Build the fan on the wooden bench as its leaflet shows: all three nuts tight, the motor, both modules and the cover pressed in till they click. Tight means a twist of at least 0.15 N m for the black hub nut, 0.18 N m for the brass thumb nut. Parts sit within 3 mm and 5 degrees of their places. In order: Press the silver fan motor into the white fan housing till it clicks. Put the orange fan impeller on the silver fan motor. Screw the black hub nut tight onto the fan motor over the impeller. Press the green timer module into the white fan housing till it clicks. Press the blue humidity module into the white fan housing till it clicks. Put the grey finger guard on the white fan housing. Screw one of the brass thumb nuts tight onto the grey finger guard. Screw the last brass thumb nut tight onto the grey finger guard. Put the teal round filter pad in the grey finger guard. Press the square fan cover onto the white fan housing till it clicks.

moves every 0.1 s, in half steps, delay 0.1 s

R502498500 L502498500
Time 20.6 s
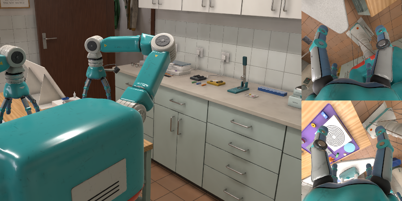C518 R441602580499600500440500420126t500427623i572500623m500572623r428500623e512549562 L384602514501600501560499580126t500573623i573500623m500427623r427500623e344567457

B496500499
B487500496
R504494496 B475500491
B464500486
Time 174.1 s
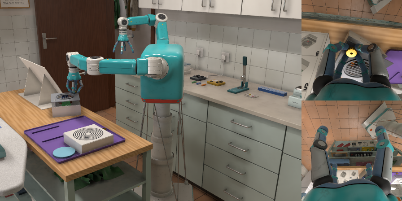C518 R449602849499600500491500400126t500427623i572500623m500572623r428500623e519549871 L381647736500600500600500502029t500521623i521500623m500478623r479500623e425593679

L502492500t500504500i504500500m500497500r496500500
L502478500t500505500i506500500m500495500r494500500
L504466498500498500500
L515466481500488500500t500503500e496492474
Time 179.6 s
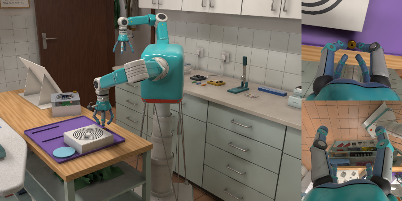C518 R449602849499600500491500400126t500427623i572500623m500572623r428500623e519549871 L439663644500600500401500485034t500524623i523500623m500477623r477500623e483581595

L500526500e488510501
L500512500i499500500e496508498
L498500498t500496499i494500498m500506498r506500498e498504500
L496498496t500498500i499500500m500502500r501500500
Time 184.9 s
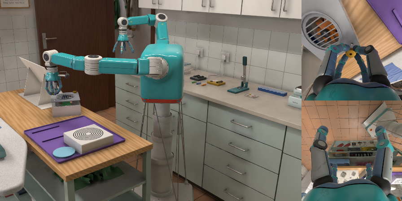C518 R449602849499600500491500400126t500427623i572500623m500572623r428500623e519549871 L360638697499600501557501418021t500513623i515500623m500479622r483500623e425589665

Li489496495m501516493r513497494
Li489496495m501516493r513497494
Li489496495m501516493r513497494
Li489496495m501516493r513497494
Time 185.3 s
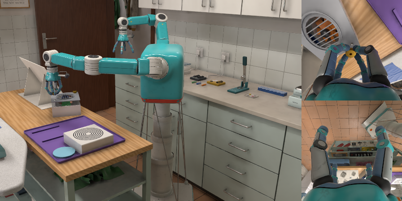C518 R449602849499600500491500400126t500427623i572500623m500572623r428500623e519549871 L360638697499600501557501418021t500513623i515500623m500479622r483500623e425589665

Li489496495m501516493r513497494
L502498498i489496495m501516493r513497494
L504514496i489496495m501516493r513497494
L506534494i489496495m501516493r513496494
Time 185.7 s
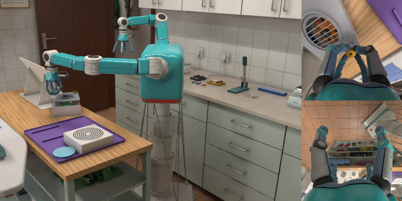C518 R449602849499600500491500400126t500427623i572500623m500572623r428500623e519549871 L360639697499600501557501418021t500513623i515500623m500479622r483500623e425590664

L506532496500500498500i489496495m501517493r513496494
L504518500i489496495m501517493r513496494
L502508502t500495497i489496494m501517492r513496493
L502504500500504500500i489496495m501517492r513496494
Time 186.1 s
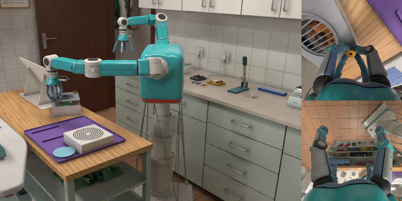C518 R449602849499600500491500400126t500427623i572500623m500572623r428500623e519549871 L360645696500600501557500418021t500513623i515500623m500479623r483500623e425593664

L500500498500540502500t500494497i488496494m502517491r514496493
L500500496500582500500t500495498i488496494m502515493r513496494
L498500496500602500500t500494497i487496493m502516493r515496493
L498500498500606500500t500493496i485496492m502518491r516496492
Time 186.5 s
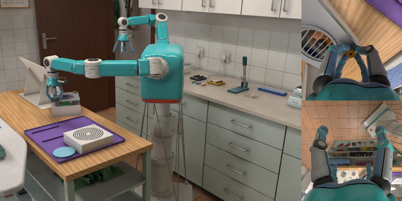C518 R449602849499600500491500400126t500427623i572500623m500572623r428500623e519549871 L360646696500600501520501402021t500513623i515500623m500479622r483500623e425593664

L498498498500606500500t500491496i483496492m502521490r518496491
L498498498500608498500i484496492m502519491r518496491
L498500500500608498500i484495492m502519491r518496491
L498500500500606500500i484495492m502519491r518496491
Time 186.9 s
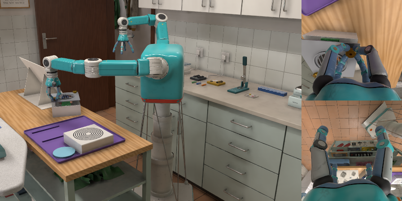C518 R449602849499600500491500400126t500427623i572500623m500572623r428500623e519549871 L359646696500600501442501418020t500512623i515500623m500479622r483500622e425593666

L498500502500606500500i484495492m502519491r518496491
L498500502500608500500i484495492m502519491r518496491
L500500502500608500500i484495492m502519491r518496491
L500500502500606500500t500492496i484495491m502519491r518496491
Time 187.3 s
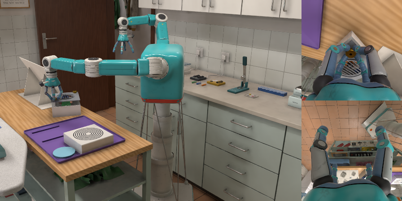C518 R449602849499600500491500400126t500427623i572500623m500572623r428500623e519549871 L358646697500600501401500486020t500512623i515500623m500479622r483500623e425593667

L502500502500606500500i484495491m502519491r518496491
L502500502500606500500i484495492m502519491r518496491
L502500502500606498500i484495492m502519491r518496491
L504500502500606498500i484495492m502519491r518495491
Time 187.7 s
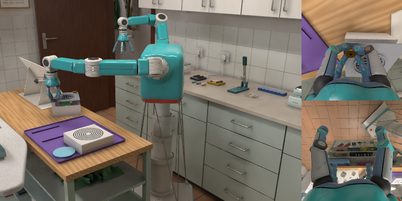C518 R449602849499600500491500400126t500427623i572500623m500572623r428500623e519549871 L358646698500600501422499562020t500513623i515500623m500479622r483500623e425592668

L504500502500606500500i484495491m502519491r518495490
L504500500500608500500i484495491m502519491r518495491
L506500500500608500500i484495491m502519491r518495491
L506500498500606500500i484495492m502519491r518495491
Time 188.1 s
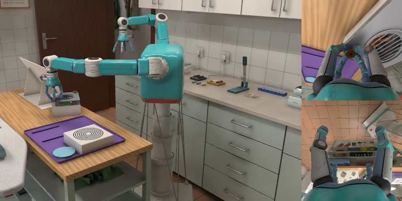C518 R449602849499600500491500400126t500427623i572500623m500572623r428500623e519549871 L359646698500600500492500600020t500513623i515500623m500479622r483500623e425592667

L504500498500606498500i484495492m502519491r518495491
L504500498500606498500i484495491m502519491r518495491
L504500496502606500500t500493496i484495491m502519491r518495491
L504500496502606500500i484495491m502519491r518495490
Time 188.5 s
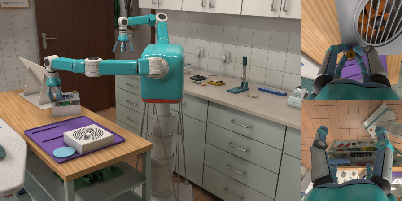C518 R449602849499600500491500400126t500427623i572500623m500572623r428500623e519549871 L360646698500600500558500581020t500513623i515500623m500479622r483500623e425592667

L504500496500606498500i484495491m502520490r518495490
L504500496500608498500t500494497i487497494m502516493r515497493
L504500496500608500500t500498499i495498498m501506498r506498498
L502500494500602500500t500501500i501500500m500499500r499500500
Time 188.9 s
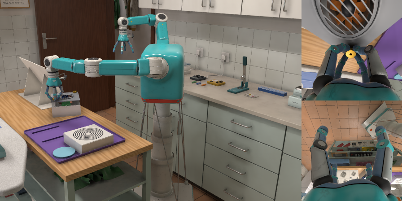C518 R449602849499600500491500400126t500427623i572500623m500572623r428500623e519549871 L361646697500600500600500503021t500513623i515500623m500479622r483500623e425592664

L502500496500566498500t500502500i502500500m500498500r498500500
L502500498500524498500t500503500i502500500m500497500r497500500
Lt500504500i503500500m500497500r496500500
Lt500507500i506500500m500495500r495500500
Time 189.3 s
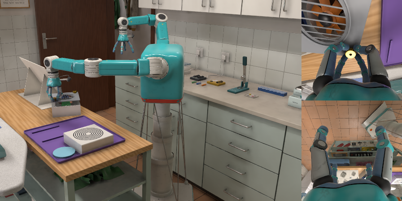C518 R449602849499600500491500400126t500427623i572500623m500572623r428500623e519549871 L361646697500600500593500464026t500516623i518500623m500476623r480500623e425592664

Lt500506500m500498500r498500500
Lm500501500r499500500
Lt500502500m500504500
hold
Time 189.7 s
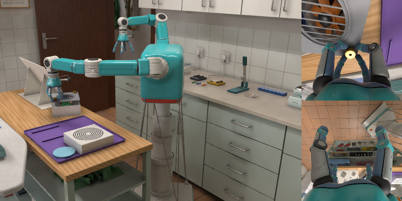C518 R449602849499600500491500400126t500427623i572500623m500572623r428500623e519549871 L361646697500600500593500465035t500522623i523500623m500474623r477500623e425592664

L500496502500480502500
L500494502500436502500
L500494500500402500500
L498494500500392500500
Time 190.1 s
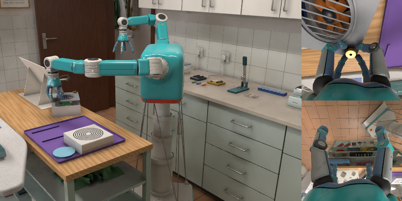C518 R449602849499600500491500400126t500427623i572500623m500572623r428500623e519549871 L360646697500600500600500496033t500523623i523500623m500477623r477500623e425592664

L498494500500392500500
L500494500500390502500
L500494500498390502500
L498494500498392500500
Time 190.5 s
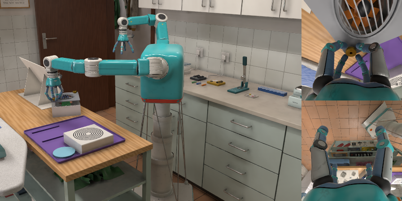C518 R449602849499600500491500400126t500427623i572500623m500572623r428500623e519549871 L360646697500600501570500572033t500523623i523500623m500477623r477500623e425592665

L498494502500392500500
L500496502500390502500
L502496500500390502500
L502496498500390500500
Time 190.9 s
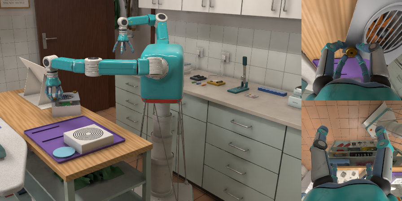C518 R449602849499600500491500400126t500427623i572500623m500572623r428500623e519549871 L359646697500600501494499600033t500523623i523500623m500477623r477500623e425592666

L502496500498390500500
L502496502498392500500
L502496500500392502500
L502496498500390502500e498508496
